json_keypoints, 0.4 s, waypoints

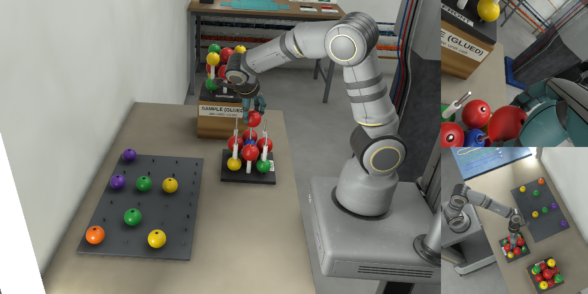R 339 -277 185, 0 0 -100, -56 -83 0, 45, tips 13 11 104, 18 67 105, 3 69 105. Base. Camera 396 811 747, 3 -85 -53, -100 -6 4
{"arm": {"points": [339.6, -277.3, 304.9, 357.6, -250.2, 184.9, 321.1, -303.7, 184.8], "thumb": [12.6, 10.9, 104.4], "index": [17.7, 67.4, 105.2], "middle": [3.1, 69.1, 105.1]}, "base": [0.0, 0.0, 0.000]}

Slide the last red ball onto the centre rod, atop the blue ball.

{"arm": {"points": [339.3, -276.8, 263.2, 353.3, -255.8, 143.2, 325.0, -297.4, 143.2], "thumb": [12.8, 28.0, 101.5], "index": [17.1, 55.8, 103.4], "middle": [3.4, 63.7, 104.2]}, "base": [0.0, 0.1, 0.000]}
